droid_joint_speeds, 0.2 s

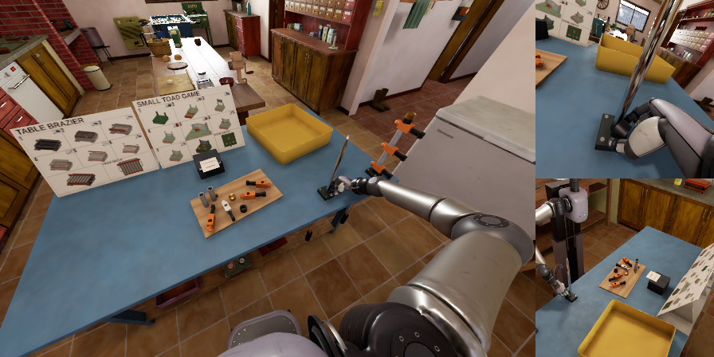R joints 95 79 51 78 -31 -21 -23, 508 -407 41, 11 46 -88, 97 -23 0, 12, tips 13 22 104, 12 56 105, 5 38 53, -8 36 47. Torso joints 825. Base. Head -15 49. Camera 125 -25 655, 64 -17 -75, -26 -97 0

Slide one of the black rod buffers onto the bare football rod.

[-0.03, 0.00, 0.02, -0.01, 0.04, 0.00, -0.04, 1.00, 0.000, 0.000, 0.000, 0.000, 0.000, 0.000, 0.000, 0.000, 0.000, 0.000, 0.000, 0.000, 0.000, 0.000, 0.000, 0.00, 0.00, 0.00]
